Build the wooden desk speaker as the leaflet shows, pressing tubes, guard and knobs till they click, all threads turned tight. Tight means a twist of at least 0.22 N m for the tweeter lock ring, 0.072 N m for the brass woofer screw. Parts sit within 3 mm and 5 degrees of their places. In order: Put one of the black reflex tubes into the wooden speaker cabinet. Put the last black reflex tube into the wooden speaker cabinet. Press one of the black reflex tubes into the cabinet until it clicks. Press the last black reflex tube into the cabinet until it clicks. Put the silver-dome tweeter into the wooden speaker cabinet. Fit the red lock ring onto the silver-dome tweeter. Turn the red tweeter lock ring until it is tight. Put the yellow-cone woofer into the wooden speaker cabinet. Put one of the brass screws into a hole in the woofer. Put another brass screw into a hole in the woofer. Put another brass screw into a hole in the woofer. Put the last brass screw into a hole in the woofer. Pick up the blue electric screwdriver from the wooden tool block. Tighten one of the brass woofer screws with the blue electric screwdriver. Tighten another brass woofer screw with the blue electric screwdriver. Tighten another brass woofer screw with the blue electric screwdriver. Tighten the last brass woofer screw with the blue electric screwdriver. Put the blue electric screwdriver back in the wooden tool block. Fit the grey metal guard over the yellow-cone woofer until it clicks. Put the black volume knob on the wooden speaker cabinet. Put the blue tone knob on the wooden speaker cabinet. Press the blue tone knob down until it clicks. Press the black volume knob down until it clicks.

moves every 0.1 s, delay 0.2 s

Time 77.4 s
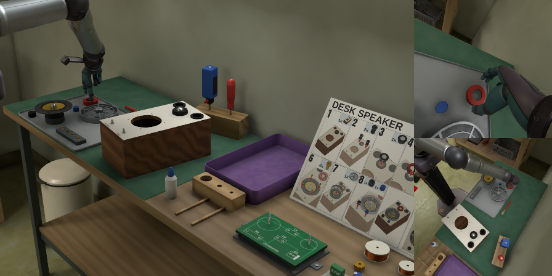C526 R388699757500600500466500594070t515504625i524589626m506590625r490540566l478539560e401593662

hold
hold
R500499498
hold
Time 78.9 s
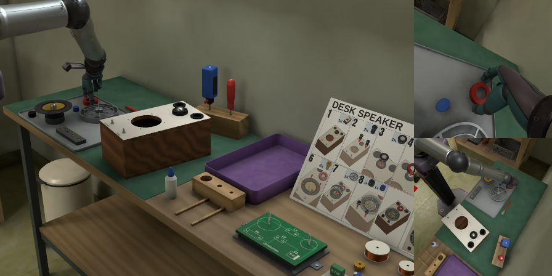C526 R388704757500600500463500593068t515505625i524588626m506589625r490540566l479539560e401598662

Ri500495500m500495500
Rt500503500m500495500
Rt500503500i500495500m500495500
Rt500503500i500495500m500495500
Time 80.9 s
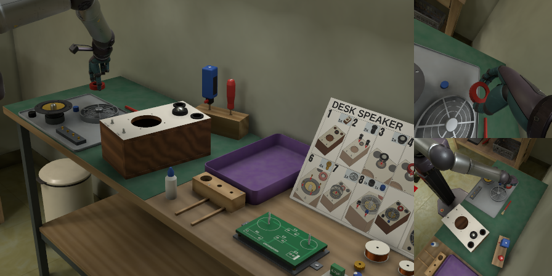C526 R400683744500600500463500593051t515510624i524577625m506577625r491541557l479540552e408581649

R544486450
R544487450r500502499l500501499
R544486451499499500500
R544487451
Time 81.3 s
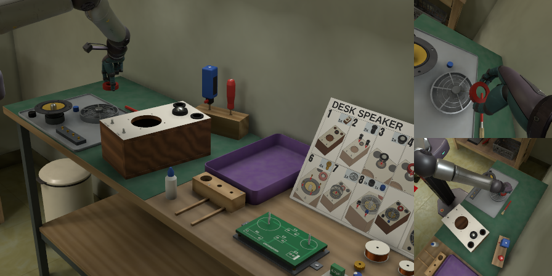C526 R415678727500600500463499593051t515510624i524577625m506577625r490542556l478541551e415577632

R544487451
R544487451
R544487451
R544487451
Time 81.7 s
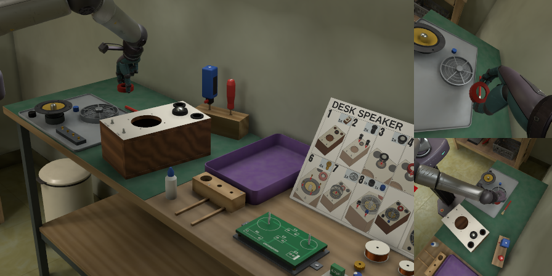C526 R429674712500600500462500592051t515510624i524577625m506577625r490543556l478542551e419576616

R544487451
R543487451500499500500
R543487451
R543487451
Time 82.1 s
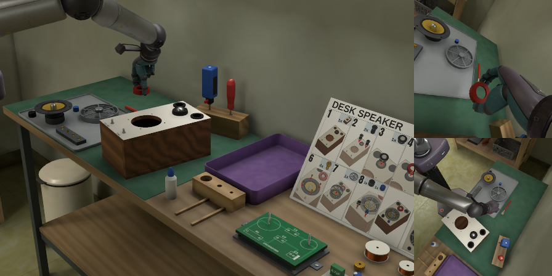C526 R447669693500600500462500592051t515510624i524577625m506577625r490543556l478542551e419576604

R544487451
R544487451
R543491453
R540496455
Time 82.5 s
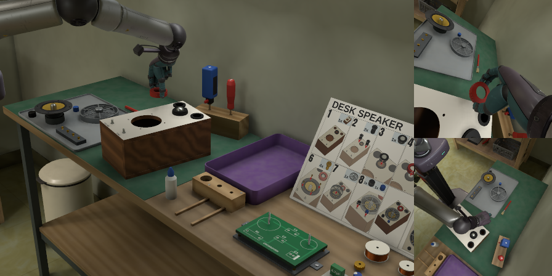C526 R463664676500600500461500592051t515510624i524577625m506577625r490543556l478542551e419578595

R532504463
R522511474
R511514486
hold
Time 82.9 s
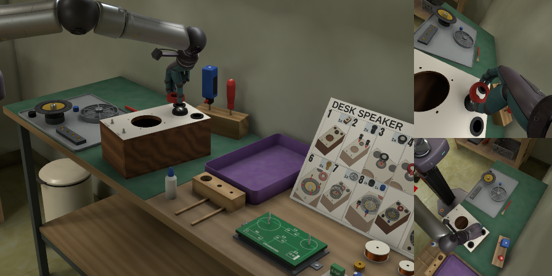C526 R477664661500600500461500592051t515510624i524577625m506577625r490543556l478542551e420583593

hold
hold
hold
hold
hold
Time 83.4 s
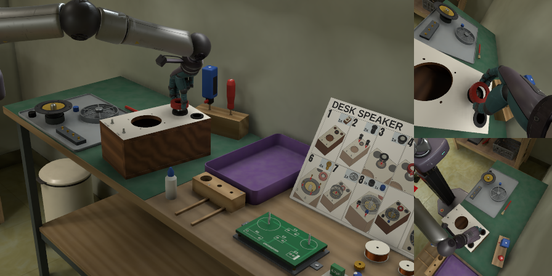C526 R479667658500600500461500592051t515510624i524577625m506577625r490543556l478542551e421587594

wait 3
R498499501
Rt502516499m500492499
hold
hold
R498500501
R499502501
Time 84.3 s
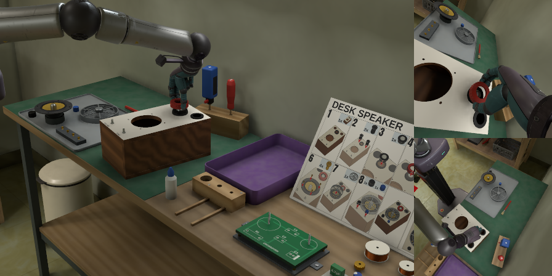C526 R479667659500600500461500592051t516510625i524577625m506577626r490543556l478542551e421587594

hold
R499503500
R498504500
R498507500
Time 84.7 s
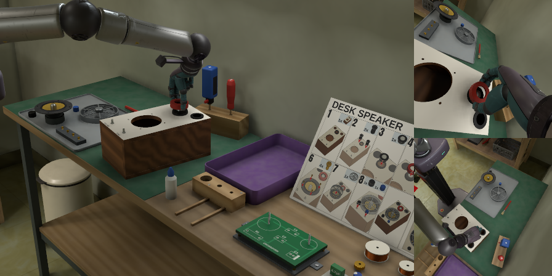C526 R479667659500600500461500592051t516510625i524577625m506577626r490543556l478542551e421587594

R498509500t500516498m500492498
R499509500
hold
hold
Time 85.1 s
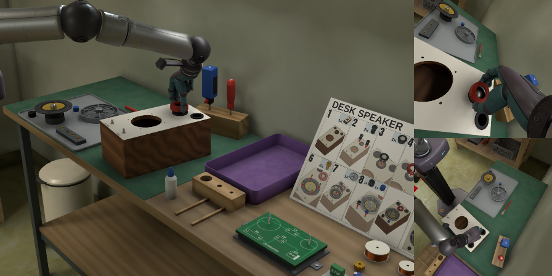C526 R479670659500600500461500592051t516510625i524577625m506577626r490543556l478542551e421589594

hold
hold
hold
hold
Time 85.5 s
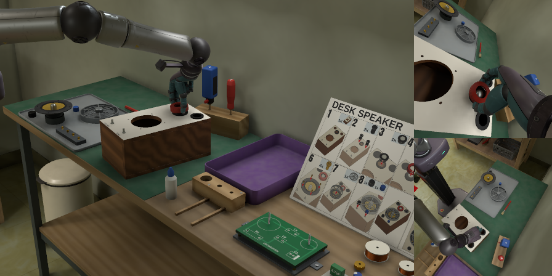C526 R479671659500600500461500592051t516511624i524577625m506577625r490543556l478542551e421589595

hold
R498498499t499515499
R498493499
R499490499
R499488499
R499490500
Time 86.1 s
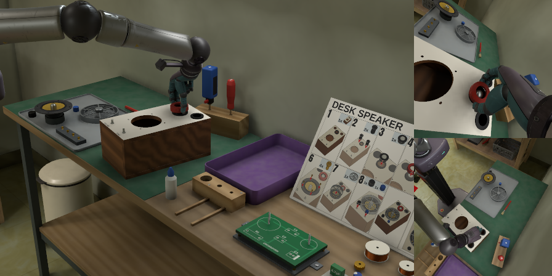C526 R479670659500600499461501592051t515510624i524577625m506577625r490543556l478542551e421588595

R498494500
hold
hold
hold
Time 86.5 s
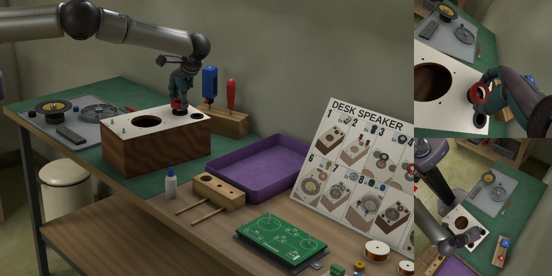C526 R479667659500600500461500592051t515510624i524576625m506577625r490543556l478542551e421587594

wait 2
R499501500
R499502500
R499506500
R499508499
R498510499
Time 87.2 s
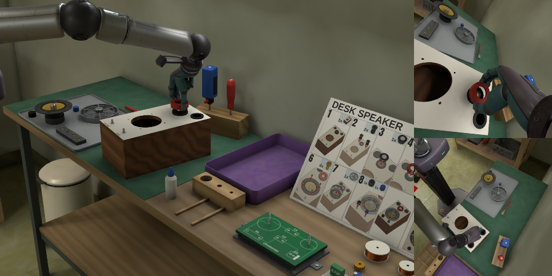C526 R479667659500600500461500592051t515510624i524576625m506577625r490543556l478542551e421587594

R498510500e501510500
hold
R499503500
hold
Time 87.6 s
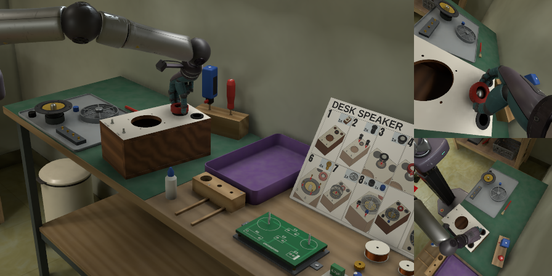C526 R479671659500600500461500592051t515510624i524576625m506576625r490543556l478542551e421589594

Rt502517498
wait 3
R499500500500521500500
R499500500500542500500
R499499500500558500500
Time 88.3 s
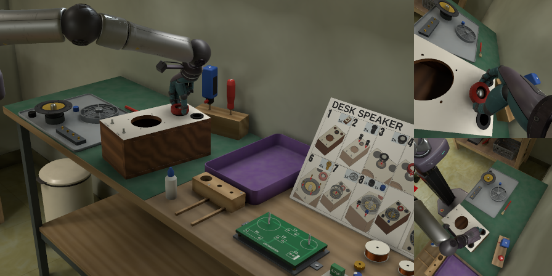C526 R479672659500600500462500592051t515510624i524576625m506576625r490543556l478542551e421590594

R498500500500562500500
R498500500500563500500
R498501500500562500500
R497501499500558499500
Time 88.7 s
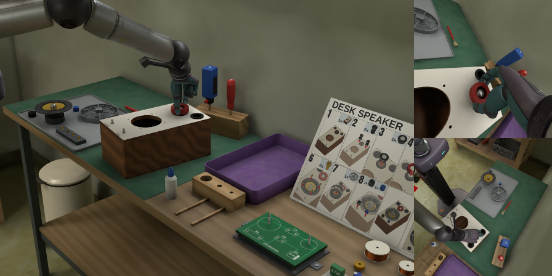C526 R480672659499600499527501596051t514510624i524576625m506576625r490543556l478542551e417577585

R497501499500554499500
R497501498499550499500t505516499i499494500
R498501498499547500500
R498501498499545500500
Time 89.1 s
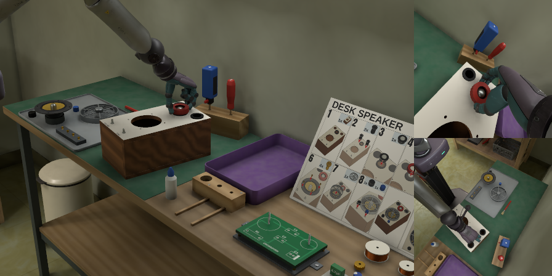C526 R480672659499600500577500563051t512511624i524576625m506577625r490543556l478542551e412555604

R498501498499545500500
R497500499499545500500e445534616
R498500500499547500500e443551605
R498500500499551500500
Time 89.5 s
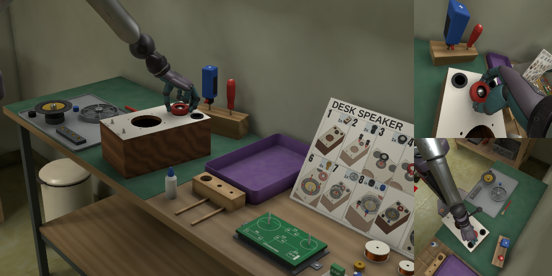C526 R480672658499600501600501506051t516512624i524578626m506578625r490543556l478542551e399551643

R498499501499557500500
R498499501499561500500
R498500502499563500500t499515499i498491499m500491498
R498500501499563500500
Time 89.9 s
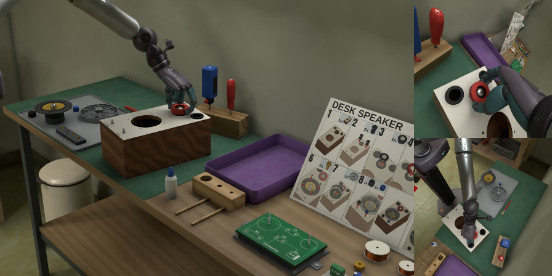C526 R480672658499600501584501446051t517511624i524577626m506577625r490543556l478542551e381570675

R498500501500562500500
R497500501500546500500
R497500501500525501500
hold
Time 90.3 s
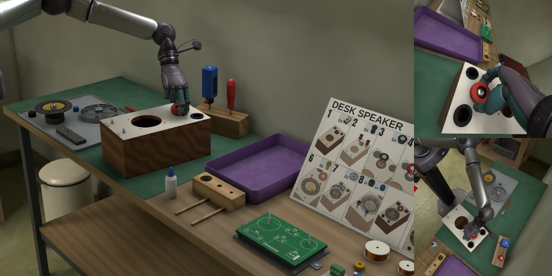C526 R479672658500600500533500406051t514511624i523577626m506578625r490543556l478542551e383591678

R498500501500502501500
hold
hold
hold
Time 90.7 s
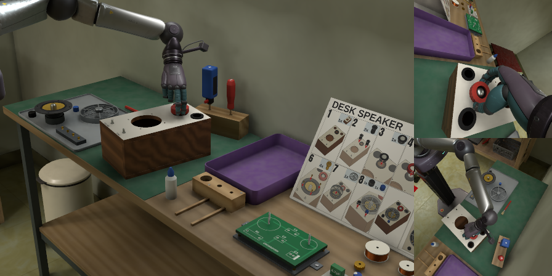C526 R479672658500600500511500401051t515511625i523577626m506578625r490543556l478542551e389594674

Rt501509500i500495500m500494499
Rt500502500i500499500m500499500
Rt500498500i500502500m500502500
Rt500496500i499504500m500504500
Rt500492500i499510500m500509500r500499501l500499501
Rt500494500i500510500m500510500r500499502
Rt500498499i500507499m500507499r500498506l500499504
Ri500501499m500502499r500499504l501499504
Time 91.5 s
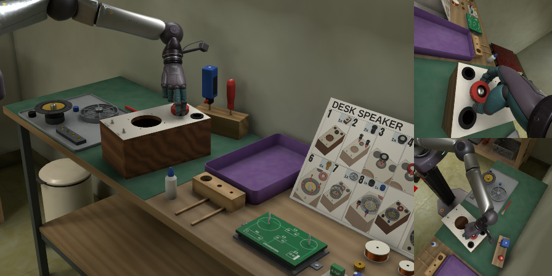C526 R479672658500600500511500401060t515507625i523583626m506583626r490543556l478542551e389594674

Rt500502500m500499500r500498507l501499506
Rr500499505
R500498499l500499504
R499495499r500500502l500500502
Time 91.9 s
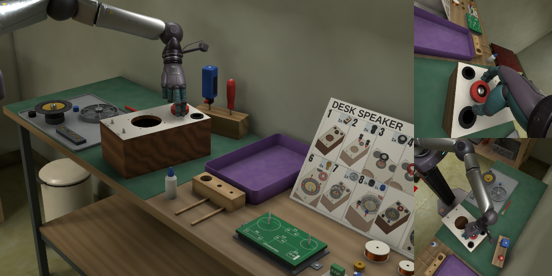C526 R479672658500600500511500401068t515505624i523588625m506589625r490541561l478540555e389594674

R500493499500492500500
R500495499501473500500
R500497499501454500500
R499499499500442499500
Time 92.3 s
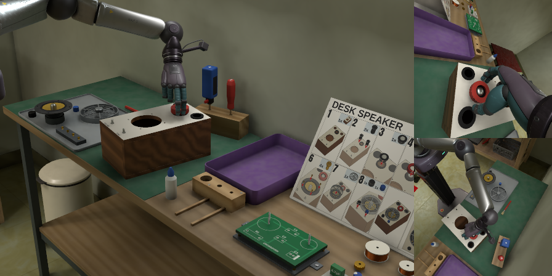C526 R479671658500600500513500401067t515506624i523588625m506588626r490540566l478539559e388593674

R499498499499438499500
R500500498499437499500
R500500498500439499500
R499500497500445499500
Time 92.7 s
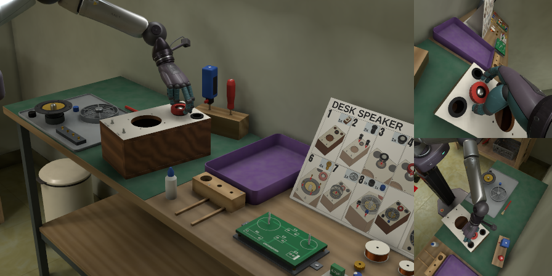C526 R479670658499600501568501427067t515506625i523588625m506588626r490540566l478539559e378581679

R499499499500450499500
R499499500500453499500
R500497502501455499500
R501496502502455499500
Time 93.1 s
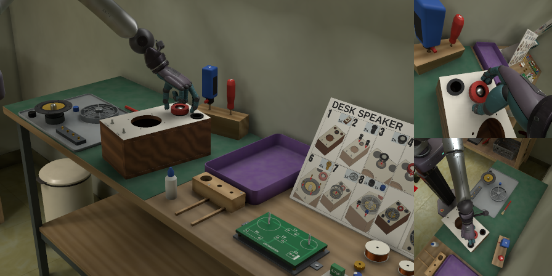C526 R479671658499600499599501487067t515506625i523588625m506588626r490540566l478539559e389557661

R501496502502455500500
R502496500502454499500e534520384
R502496500502452499500e527536393
R501496500502447500500
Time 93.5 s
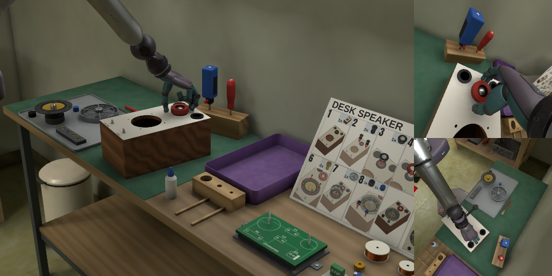C526 R478672659499600499591502540067t515506625i523588625m506588626r490540566l478539559e406549624

R501497499502442500500
R501498497502439500500
R501500497502438500500
R500501497501437500500
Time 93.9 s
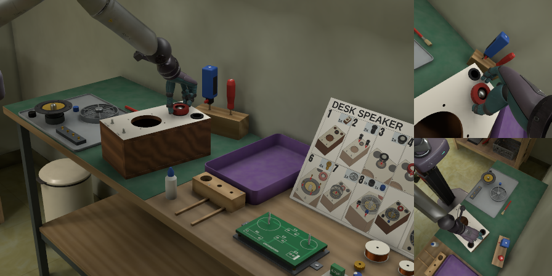C526 R479671659499600498550502587067t515506625i523588625m506588626r490540566l478539559e414564591

R498501498501442500500
R497501498501461501500
R497500499501481501500
hold
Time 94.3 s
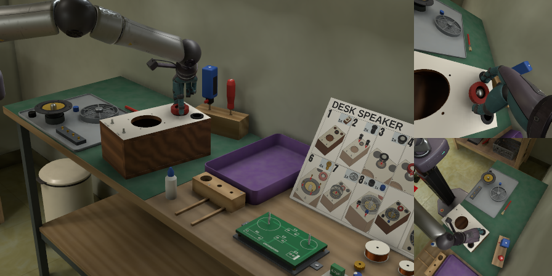C526 R480671659501600500478501597067t515506625i523588625m506588626r490540566l478539559e420585590

hold
hold
Rt500504500i500494500m500495500
hold
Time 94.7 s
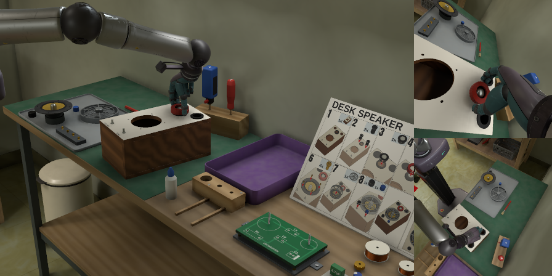C526 R479671658500600501462499592067t515506625i523588625m506588626r490540566l478539559e421589594

Rt500504500i501494500m500495500
Rt500504500i501495500m500495500
Rt500504500i500495500m500495500
Rt500499500i500495500m500495500
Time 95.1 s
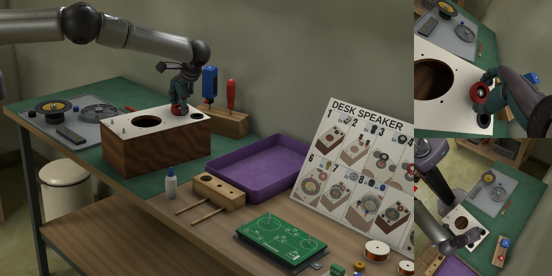C526 R479671658500600500462499592058t515509625i524582625m506583626r490540566l478539559e421589594

Ri499500500m500495500
Rt500501500m500499500
Rt500508500i500498500m500498499r500500499
Rt501513499i500494500m500495498r500500497l500500497
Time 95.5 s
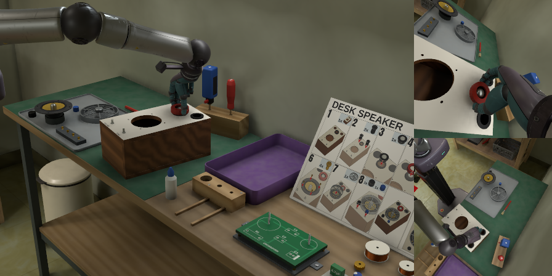C526 R479671659500600500462499592055t515509625i523579625m506578626r490540566l478539559e421589594

R499499499500505500500t501516499i500492500m500493498l501500497
R499499500499523500500i499493499r500500497
R499499500499543500500t501515498i499492499m500491498r500500497l501501498
R499499499500557499500l501500498
R498499499501562499500r500500497l500500498
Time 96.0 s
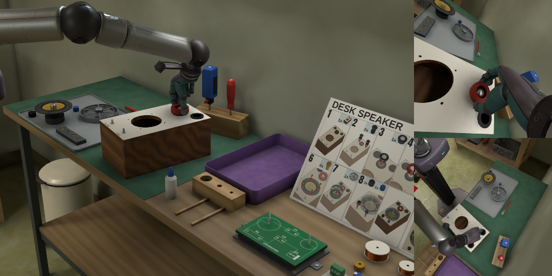C526 R479672658500600500470500595051t515511625i524578626m506578625r490540563l479540557e420588592

R498499499500563500500r500500497l500500498
R497500499500561500500
R497500499500557500500r500501498l500501498
R497500499500553499500
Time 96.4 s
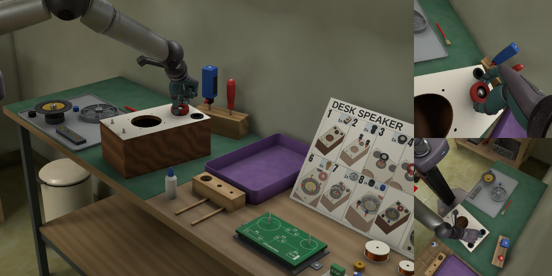C526 R479672658499600500539500592051t514512624i524578625m506578625r491540560l479540554e415570586

R498500498499549500500t504514499r499501498l500501498
R498500498499545500500
R498500498498543500500
R497500499498543500500i499490499r500502499l500501499
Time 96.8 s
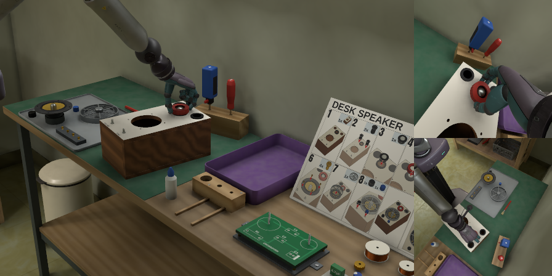C526 R479672658499600501588500548051t514513624i524579625m506579625r490541557l479541552e409551615

R497499500499543500500e445535616
R498499500499544500500e444552603
R498499500499548500500t498513499
R498498501498555500500e454582571
